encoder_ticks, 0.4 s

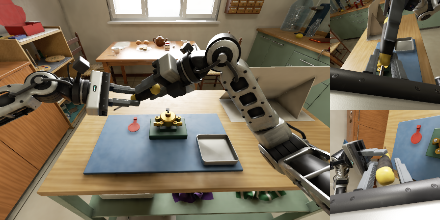R joints 51 21 -32 115 -112 84 53, 448 11 271, 29 76 -58, 34 -65 -68, 44. L joints 67 54 -68 108 -53 38 -80, 459 46 248, 16 -94 -31, -89 0 -45, 27. Torso joints 456. Base. Head -6 40. Camera 124 -8 478, 76 -8 -65, -10 -100 0
2632,2284,1682,3357,775,2999,2649,44,2815,2657,1271,3272,1449,2485,1135,27,456,0,0,2048,1984,2507

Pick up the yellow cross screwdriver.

2632,2284,1681,3357,774,2999,2649,19,2814,2657,1271,3272,1450,2484,1135,17,456,0,0,2048,1983,2507
